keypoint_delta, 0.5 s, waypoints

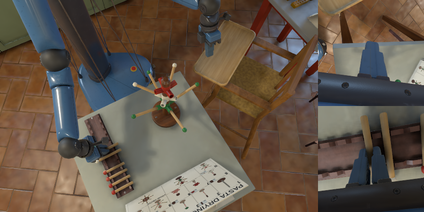R -263 1032 219, 30 94 16, 46 1 -89, 10. L 190 881 599, 13 95 -27, 39 -30 -87, 0. Base. Camera 1859, -3 93 38, 100 3 0

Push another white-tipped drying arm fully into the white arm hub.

R535434512506501482508495494 L500500500 B500500500
